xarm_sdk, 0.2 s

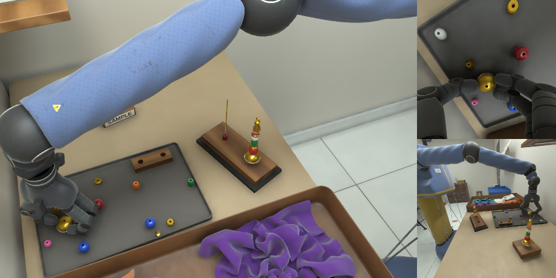R 1062 -167 18, 1 0 -100, -97 26 -1, 27, tips 0 -27 158, 15 24 160, -15 23 160. Base. Camera 807 324 820, -9 -66 -75, -99 13 1
arm.set_servo_cartesian([1061.5, -166.9, 17.8, -179.3, 0.2, -104.9])
arm.set_gripper_position(153)
arm.move_thumb(0.0, -26.6, 158.4)
arm.move_index(15.2, 23.7, 160.2)
arm.move_middle(-15.2, 22.8, 159.9)
base.move(0.0, 0.0, 0.0)

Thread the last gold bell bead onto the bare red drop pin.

arm.set_servo_cartesian([1055.2, -167.4, 43.7, -179.4, 0.2, -104.9])
arm.set_gripper_position(133)
arm.move_thumb(0.0, -24.6, 157.3)
arm.move_index(15.2, 22.4, 159.9)
arm.move_middle(-15.2, 20.8, 158.9)
